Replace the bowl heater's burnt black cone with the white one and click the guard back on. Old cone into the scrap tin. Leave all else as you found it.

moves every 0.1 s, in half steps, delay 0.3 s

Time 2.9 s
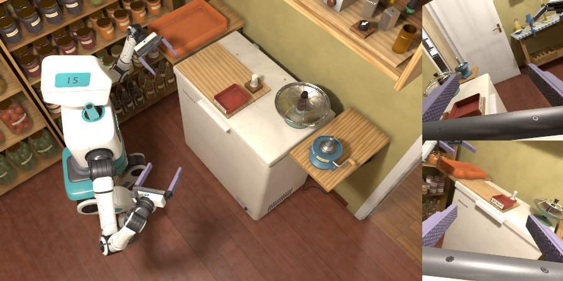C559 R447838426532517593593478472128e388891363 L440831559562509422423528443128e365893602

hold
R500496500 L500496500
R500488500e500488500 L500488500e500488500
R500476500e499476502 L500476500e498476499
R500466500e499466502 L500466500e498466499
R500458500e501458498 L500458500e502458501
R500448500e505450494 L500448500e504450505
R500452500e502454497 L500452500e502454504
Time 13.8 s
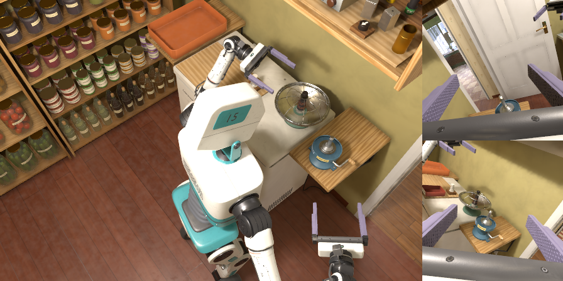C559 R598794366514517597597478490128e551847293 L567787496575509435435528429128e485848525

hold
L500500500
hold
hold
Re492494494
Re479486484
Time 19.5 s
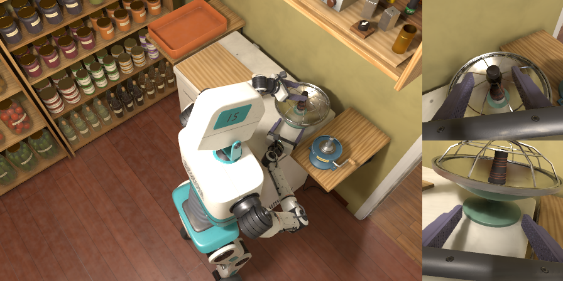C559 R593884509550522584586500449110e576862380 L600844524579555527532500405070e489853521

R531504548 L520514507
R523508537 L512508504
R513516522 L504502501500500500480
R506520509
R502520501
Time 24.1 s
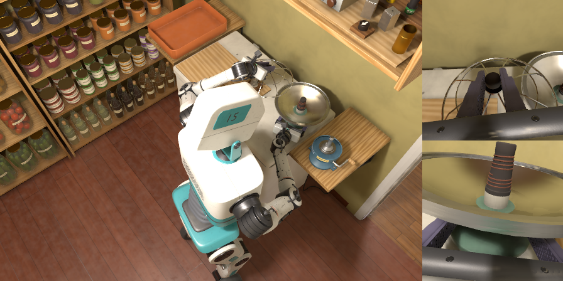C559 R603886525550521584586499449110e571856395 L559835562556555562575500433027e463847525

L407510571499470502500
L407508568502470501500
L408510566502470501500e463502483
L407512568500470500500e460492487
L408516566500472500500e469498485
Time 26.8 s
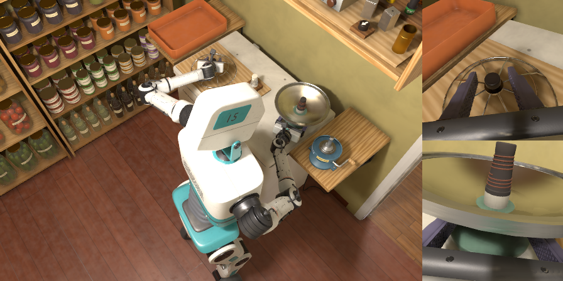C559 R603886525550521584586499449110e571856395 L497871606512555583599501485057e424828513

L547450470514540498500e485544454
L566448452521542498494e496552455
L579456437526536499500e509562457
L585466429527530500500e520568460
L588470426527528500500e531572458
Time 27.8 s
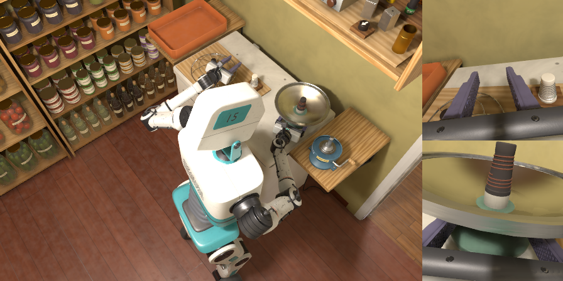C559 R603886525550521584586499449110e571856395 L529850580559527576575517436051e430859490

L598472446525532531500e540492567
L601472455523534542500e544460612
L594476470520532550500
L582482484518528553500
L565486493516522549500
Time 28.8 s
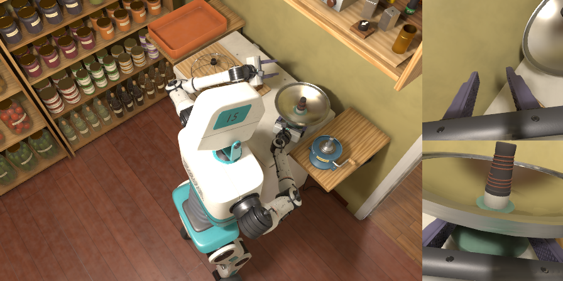C559 R603886525550521584586499449110e571856395 L573837559572546552507570428051e458834531

L554486491513524542500
L556488482513534547500
L555494473513546550500
L546504465510554547500
L535514456506558542500
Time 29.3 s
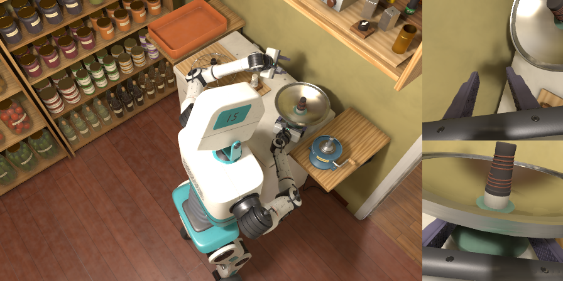C559 R603886525550521584586499449110e571856395 L586834557559567545467571438051e487828535

L527520450503562540500
L523524450501564538500
L521524448500564537500
L518524449500562537500e567478470
L518524449500562537500e565462469
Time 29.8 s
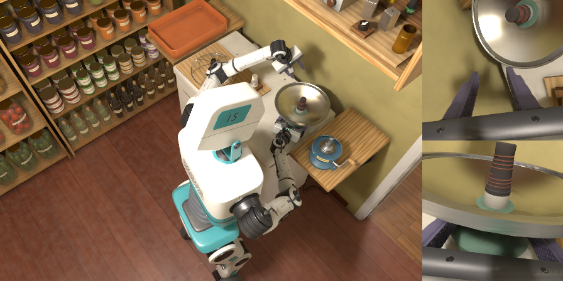C559 R603886525550521584586499449110e571856395 L597837546544587522416548476051e506819532

L517524450500564537500e558446469
L515520456499562534500e563440462
L514520461501558533500e568456449
L511524471501552526500
L506530482501544516500
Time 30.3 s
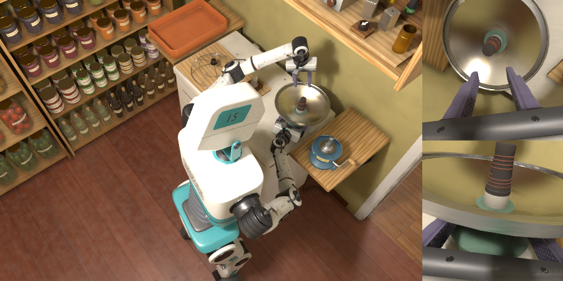C559 R603886525550521584586499449110e571856395 L601843532516599502406515532051e524806523

L502526494500530507500
L503522500499520502500
L503512502500510500500
L500506503
hold
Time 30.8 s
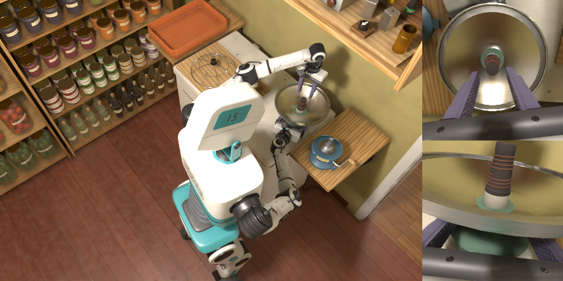C559 R603886525550521584586499449110e571856395 L603849525499600500425500567051e533804516

hold
L502512501
L502522501
L503534502
L503540502500500497500
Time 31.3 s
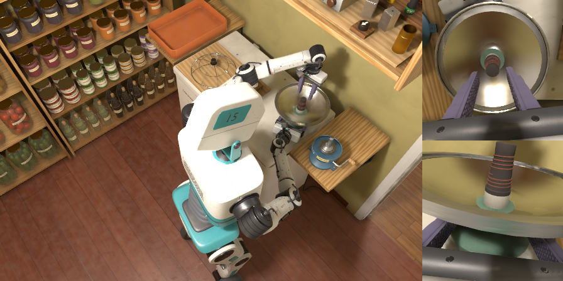C559 R603886525550521584586499449110e571856395 L603851526499600500427500569051e532805516

L502536501
L502526501500500500460
L502514501500500500460
L502506501500500500460
hold
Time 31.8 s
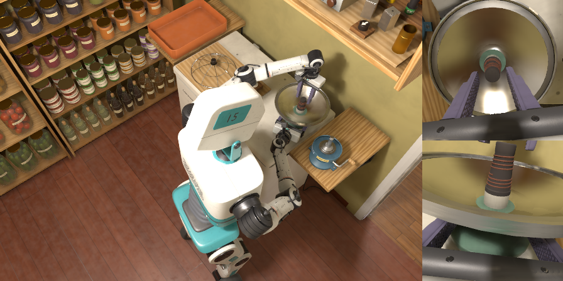C559 R603886525550521584586499449110e571856395 L604859526500600500427500569051e531809517

L502502501500500500460
L503502500500500500471
L503502500500492500500
L502502501500452500500
L502500501499408502500
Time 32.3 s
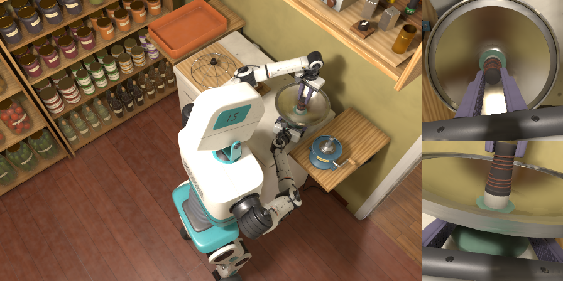C559 R603886525550521584586499449110e571856395 L604860526500600500427500568029e531810517

L503500500499386502500
L503500500500382500500
L503500500500384500500
L503500500499386502500e506510492
L503500500499384502500
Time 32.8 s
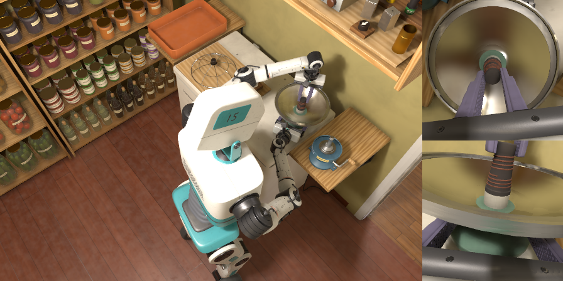C559 R603886525550521584586499449110e571856395 L603860526500600500400500506029e531811517

L503500500499384502500
L504500501499384502500
L504500501499384502500
L504500501499384502500
L504500501498384499500e505512494
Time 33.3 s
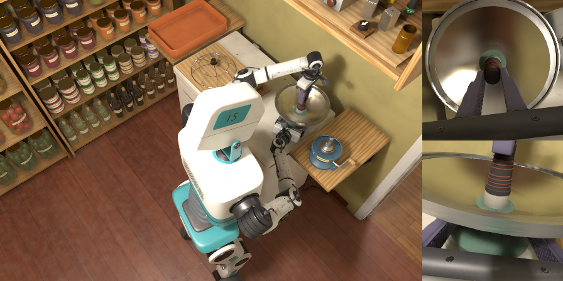C559 R603886525550521584586499449110e571856395 L603860526500600500449500414029e532813516

L504500501498386499500
L504500501500386500500
L504500501500384500500
L504502501500384500500
L503502502500384500500
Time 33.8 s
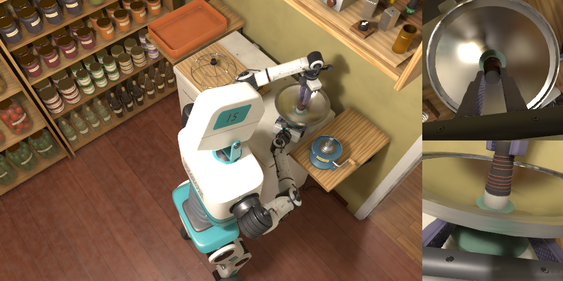C559 R603886525550521584586499449110e571856395 L603860526500600500553500415029e533815514

L503500502500384500500e498496503
L503502502500384500500
L503502502500384500500
L503500502500384500500e500496503
L503500502499384502500
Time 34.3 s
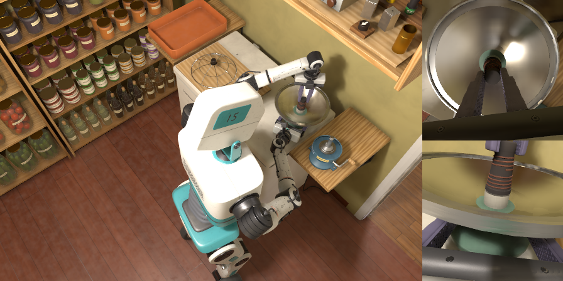C559 R603886525550521584586499449110e571856395 L603860525500600500600500509029e533816514

L503502502499384502500
L502502501499392502511
L502502501499434502500
L502502501499478502500
L502500501499496502500
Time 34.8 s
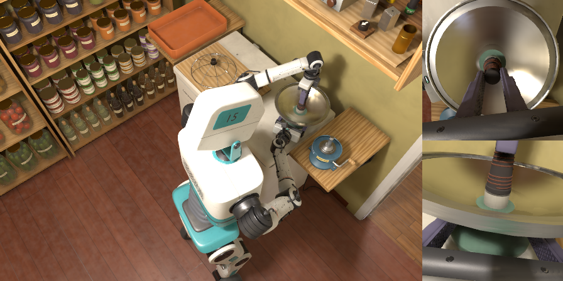C559 R603886525550521584586499449110e571856395 L604859526501600500538500593029e533817514

L500500503500508500500
L500502503500550500500
L500504500500592500500
L502502501500612500500
L502500501500616500500
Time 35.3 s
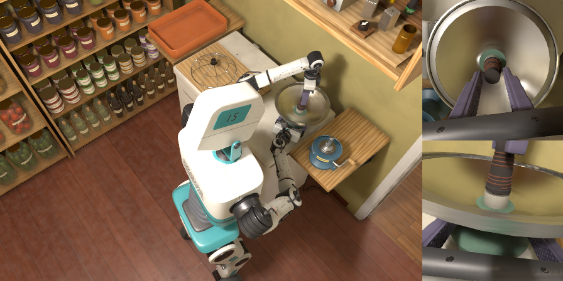C559 R603886525550521584586499449110e571856395 L604859526500600500526500597040e533816513

L500500503500616500500
L502502501498614499500
L502502501498614499500
L502502501500616500500
L502502501500616500500
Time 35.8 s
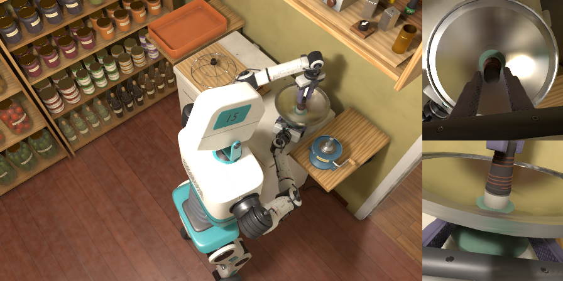C559 R603886525550521584586499449110e571856395 L604859526500600500597500525040e532813515

L502502501498616499500
L500500503498616499500
L500500503501614498500
L502502501501614498500e498500503
L502502501500616500500
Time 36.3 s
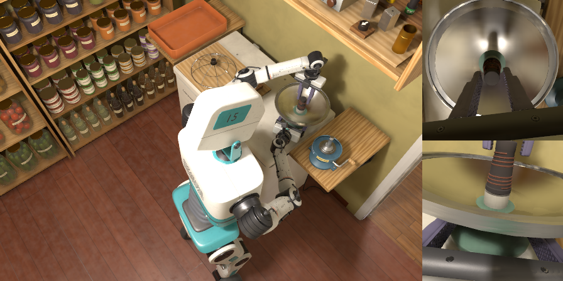C559 R603886525550521584586499449110e571856395 L604860526500600499566500425040e532810516

L500502500500616500500
L502502501498616499500
L502502501500616500500
L502502501500614500500
L502502501500614500500
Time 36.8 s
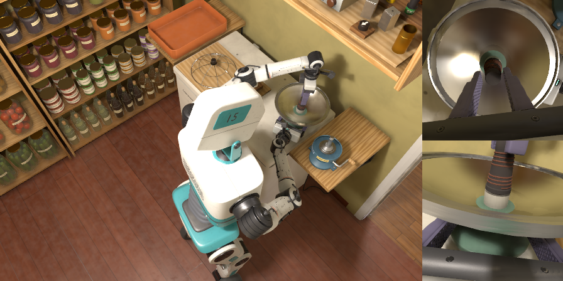C559 R603886525550521584586499449110e571856395 L604859525501600500463500407040e531809517

L500502503500616500500
L500502503500616500500
L502500501500608500460
L502500501499566502500
L502502501499522502500
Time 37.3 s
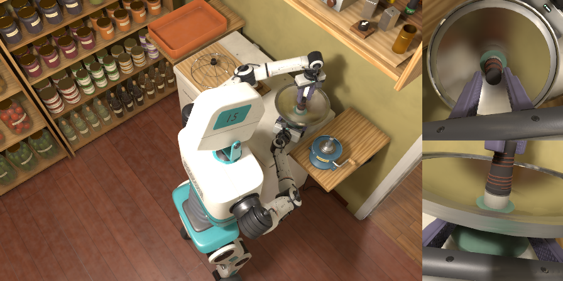C559 R603886525550521584586499449110e571856395 L604860526500600500400501491040e530807518

L500502500500504500500
hold
hold
hold
hold
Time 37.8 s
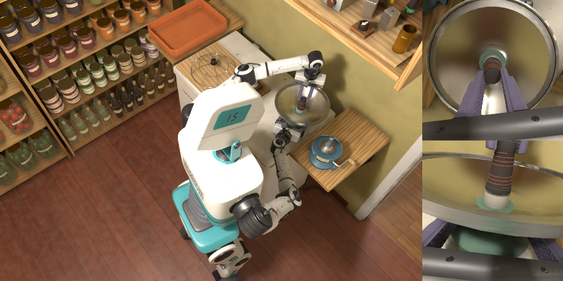C559 R603886525550521584586499449110e571856395 L603859526500600500405500531029e530806518

L503502500500450500500
L503502500500402500500e502510497
L503502500500386500500
L503502500500384500500
L503502500500384500500
L503502500500382500500
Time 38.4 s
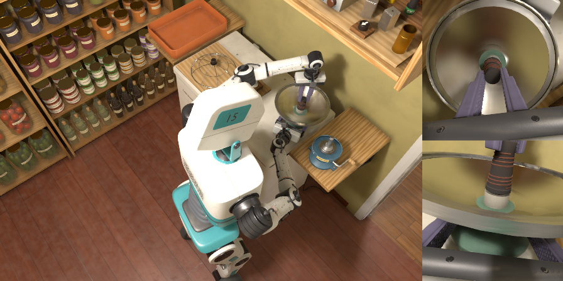C559 R603886525550521584586499449110e571856395 L603859526500600500403500474029e531808518

L504502501500382500500
L504502501500384500500
L504502501500384500500e505512494
L504502501500382500500
L504502501500382500500
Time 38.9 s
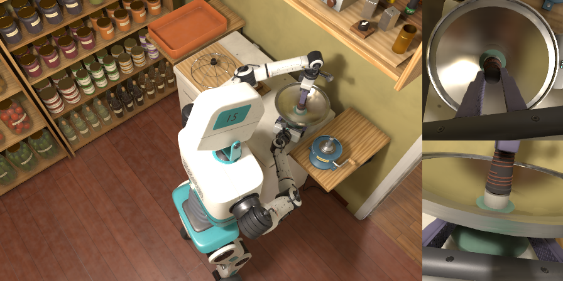C559 R603886525550521584586499449110e571856395 L603859526500600500479500402029e531809517

L504502501500384500500
L506502502500384500500
L505502504500382500500
L505502504500382500500
L503502502500384500500
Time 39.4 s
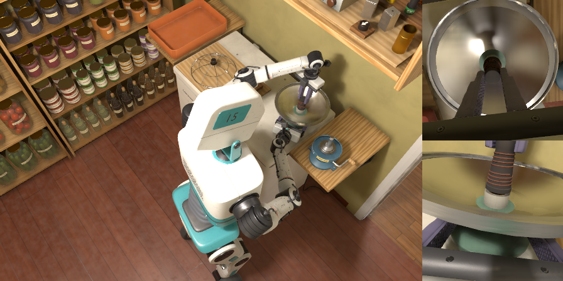C559 R603886525550521584586499449110e571856395 L603859525500600500577500437029e532811516

L503502502502384501500
L503502502502382501500e504514491
L503502502500384500500
L503502502499384502500
L503502502499384502500
